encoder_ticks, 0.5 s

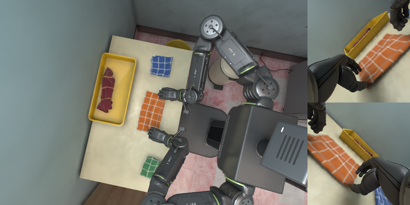R joints 88 46 -121 140 14 -79 106, 411 -118 51, 18 2 -98, 98 10 18, 28, tips 13 19 104, 18 60 105, 4 60 105, -11 60 102, -23 62 92. L joints 106 22 -138 137 23 -77 132, 410 71 51, 18 -2 -98, -98 11 -18, 28, tips 13 -19 105, 18 -60 105, 4 -60 105, -11 -60 102, -24 -62 92. Torso joints 660. Base. Camera 443 -5 995, 2 -7 -100, -96 -27 0
3049,2573,667,3639,2210,1149,3259,28,13,19,104,18,60,105,4,60,105,-11,60,102,-23,62,92,3255,2294,477,3605,2306,1172,3545,28,13,-19,105,18,-60,105,4,-60,105,-11,-60,102,-24,-62,92,660,0,0,2048

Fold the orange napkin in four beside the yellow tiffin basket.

3109,2536,710,3507,2411,1242,3191,29,13,19,104,18,60,105,3,60,104,-11,60,102,-23,62,92,3298,2320,510,3486,2466,1321,3435,28,13,-18,105,17,-60,105,4,-60,105,-10,-60,103,-23,-62,92,660,0,0,2048
